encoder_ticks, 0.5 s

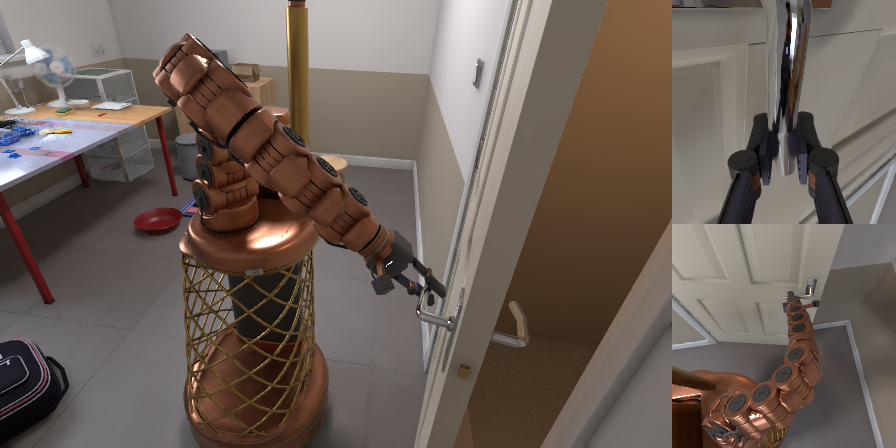R joints -57 8 24 29 14 3 7, 366 524 997, 1 77 -63, 6 -63 -77, 15. Torso joints 579. Camera 899 419 1447, -85 -12 -52, -15 99 3
1405,2134,2317,2373,2207,2079,2130,15,579

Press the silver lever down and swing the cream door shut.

1396,2137,2263,2405,2159,1987,2083,1,578
